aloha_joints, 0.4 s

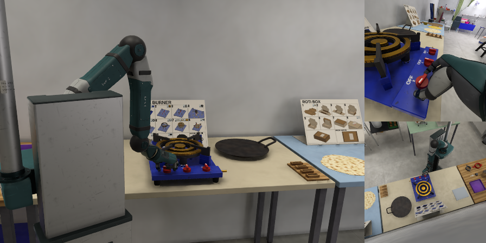R joints 84 43 139 -50 46, 141 -445 892, 47 -27 -84, -49 -87 1, 34, tips 15 13 124, 15 80 125, 6 43 74. Torso joints 708. Base. Camera -970 248 1464, 79 -55 -26, -56 -83 3
[1.468, 0.750, 2.420, -0.868, 0.809, 0.35, 0.015, 0.013, 0.124, 0.015, 0.080, 0.125, 0.006, 0.043, 0.074, 0.708, 0.000, 0.000, 0.000]

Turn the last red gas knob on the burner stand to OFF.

[1.459, 0.677, 2.365, -0.622, 0.540, 0.35, 0.015, 0.013, 0.124, 0.015, 0.080, 0.125, 0.006, 0.043, 0.074, 0.708, 0.000, 0.000, 0.000]
